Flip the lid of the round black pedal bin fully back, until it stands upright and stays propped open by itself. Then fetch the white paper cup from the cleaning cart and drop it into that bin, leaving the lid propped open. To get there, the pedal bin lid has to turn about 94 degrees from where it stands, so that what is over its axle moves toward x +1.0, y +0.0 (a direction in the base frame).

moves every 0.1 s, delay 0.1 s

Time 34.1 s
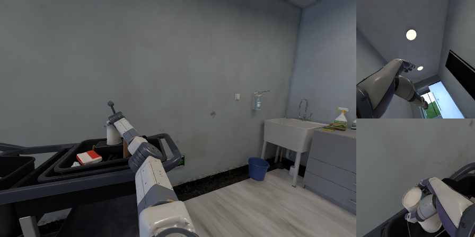C512 R392552464418543539543500590071t515505625i521589626m504591625r488590622l473586610e471559362 L366611191400501502501600500096t515512623i521394624m504394625r487393622l472396602e463628123 E414512

Rt500502500i500501500m500499500r500499500l500501500
Rt500506500i500501500m500501500r500499500
Rt500511500i500498500m500501500r500499500
Rm500499500
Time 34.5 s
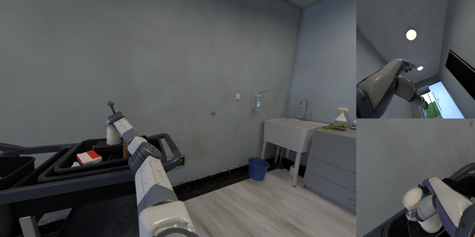C512 R391551464418542539543500590063t516509624i521586625m504587625r487588622l472586609e471559362 L365611191400501502501600500096t515512623i521394624m504394625r487393622l472396602e463628123 E414512

Rt499511499i500494500m500495500r500498500l500496500
Ri500494500m500494500
Rt499511499i500494500l500497500
Rm500495499r500497500
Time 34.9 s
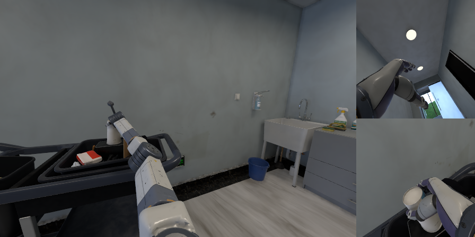C512 R391551464418542539543500590059t516511624i521584626m504586626r487588622l472583609e471559362 L365611191400501502501600500096t515512623i521394624m504394625r487393622l472396602e463628123 E414512

hold
hold
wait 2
R501500501
Rt500508500m500497500r500498500
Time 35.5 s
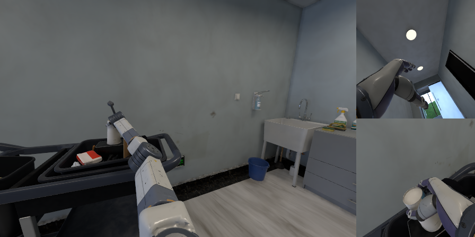C512 R392551464418542539543500590056t516512624i521583626m504585625r487587622l472582609e471559362 L365611191400501502501600500096t515512623i521394624m504394625r487393622l472396602e463628123 E414512

Ri500497500
Rt500506500
hold
Rt500505500i500498500m500498500
R500496500
R500489499t500507499i500496499m500496499l500498500
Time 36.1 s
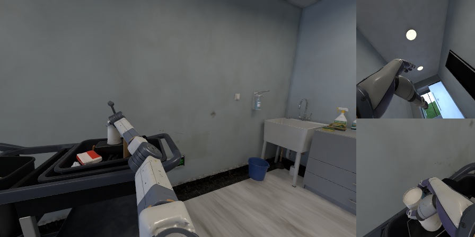C512 R392551464418542539543500590056t516513625i521583626m504585625r487586622l472582609e471559362 L365611191400501502501600500096t515512623i521394624m504394625r487393622l472396602e463628123 E414512

R500475495
R503460488
R504454476m500497500r501498500l500499500
R505461463501499500500
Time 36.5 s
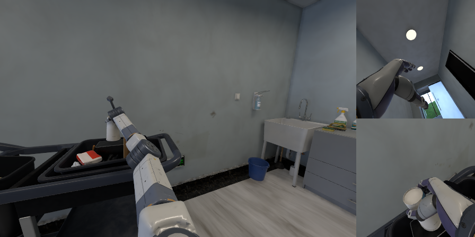C512 R392543462418543539543500590055t516513624i521582625m504584625r487586622l472580609e470555361 L366611191400501502501600500096t515512623i521394624m504394625r487393622l472396602e463628123 E414512

R504473453501496500500
R502485447500492499500
R500492444499489498500
R498496442500487498500
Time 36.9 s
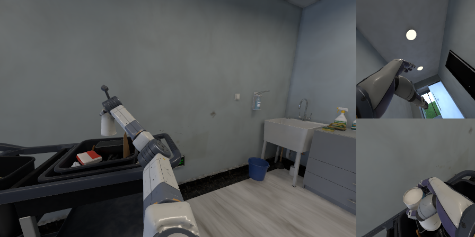C512 R393530444417542536539499592055t516513624i521581625m504584625r488585622l472580609e481557365 L365611191400501502501600500096t515512623i521394624m504394625r487393622l472396602e463628123 E414512

R496499442500487498500
R495502443500487498500
R495504443499488498500
R495505443499488498500
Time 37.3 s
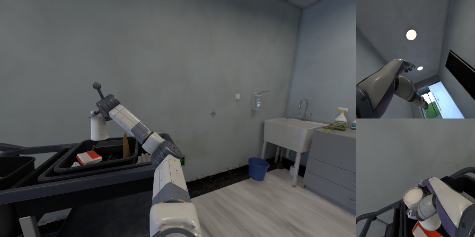C512 R392529421413544522524498597054t516513624i521581625m504584625r488585622l472580609e491560367 L365610191400501502501600500096t515512623i521394624m504394625r487393622l472396602e463628123 E414512

R493506442499487498500
R493507443500487498500
R493508444500487497500
R493509443500488497500
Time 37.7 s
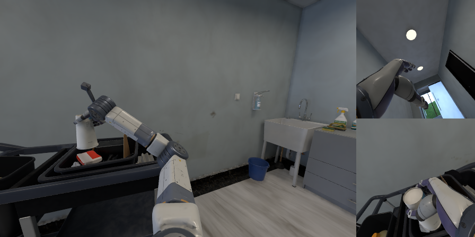C512 R390531398412546508508498600054t516513624i521581625m504584625r488585622l472580609e497560367 L365611191400501502501600500096t515512623i521394624m504394625r487393622l472396602e463628123 E414512

R492509443499488498500
R492510443499488498500
R492510444500487498500
R492511444500487498500
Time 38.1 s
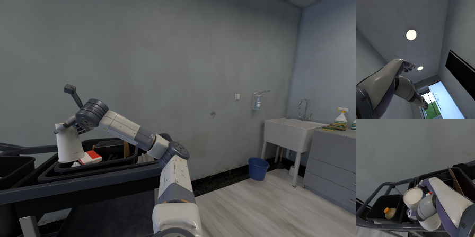C512 R387535375413549494492498600054t516514624i521581625m504584625r488585622l472580609e497560367 L365611191400501502501600500096t515512623i521394624m504394625r487393622l472396602e463628123 E414512

R492511445500488498500t501507500i499496501m500496500r499499500l500499500e493499499
R493512445500488498500e490498498
R493513445500488498500e489498498
R493514445500488498500
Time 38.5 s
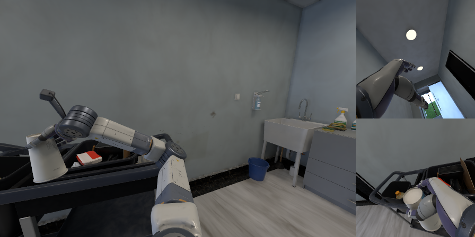C512 R384540352416551480475498597054t516514624i521581626m504583625r487585622l472579609e494561367 L366611191400501502501600500096t515512623i521394624m504394625r487393622l472396602e463628123 E414512

R493515445500488498500
R494517446500488498500
R495515452499489498500
R496512462499492499500
